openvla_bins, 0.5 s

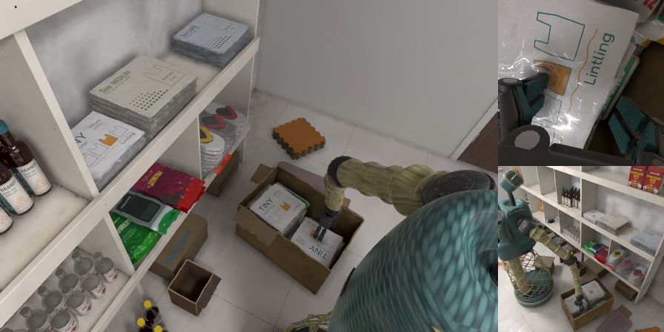R 396 355 1782, -9 68 73, 54 -58 61, 102. Camera 1782, 8 -65 -76

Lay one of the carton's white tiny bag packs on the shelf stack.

121 131 116 125 125 130 157
